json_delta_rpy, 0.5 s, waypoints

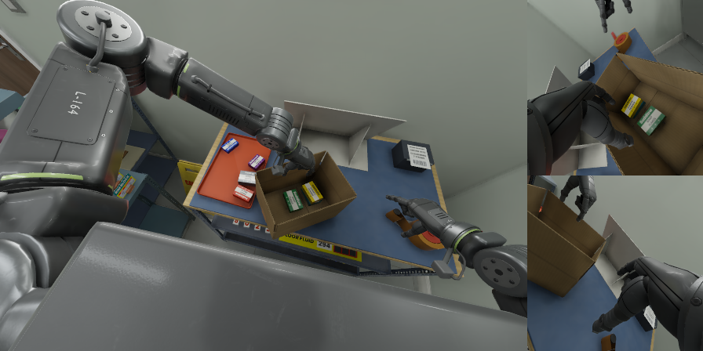R 331 -302 1095, 23 11 -97, 88 41 26, 61, tips 12 -11 103, 13 89 103, 5 37 62, -8 34 55, -18 33 50. L 410 -30 1086, 1 12 -99, -26 96 12, 42, tips 12 -2 105, 12 -76 105, 5 -37 62, -9 -34 55, -18 -33 50. Base. Head 12 60. Camera 118 12 1558, 49 10 -87, 20 -98 0

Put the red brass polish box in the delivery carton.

{"right": {"position": {"x": 0.0, "y": -0.1, "z": -0.2}, "thumb": {"thumb_x": 0.1, "thumb_y": -0.7, "thumb_z": 0.6}, "index": {"index_x": -0.1, "index_y": -0.7, "index_z": 0.3}, "middle": {"middle_x": 0.0, "middle_y": 0.2, "middle_z": -0.3}, "ring": {"ring_x": 0.0, "ring_y": 0.0, "ring_z": 0.1}, "little": {"little_x": 0.1, "little_y": -0.1, "little_z": 0.0}}, "left": {"position": {"x": -63.9, "y": 133.6, "z": 2.2}, "rotation": {"roll": 7.5, "pitch": 4.0, "yaw": -32.6}, "thumb": {"thumb_x": 0.1, "thumb_y": 0.2, "thumb_z": 0.0}, "index": {"index_x": 0.0, "index_y": 0.2, "index_z": 0.0}, "middle": {"middle_x": 0.0, "middle_y": 0.0, "middle_z": 0.1}, "ring": {"ring_x": 0.0, "ring_y": 0.0, "ring_z": -0.1}, "little": {"little_x": 0.1, "little_y": -0.2, "little_z": -0.4}}, "base": {"forward": 0.0, "left": 0.1, "turn_left": 0.0}, "head": {"pan": -0.1, "tilt": 0.0}}
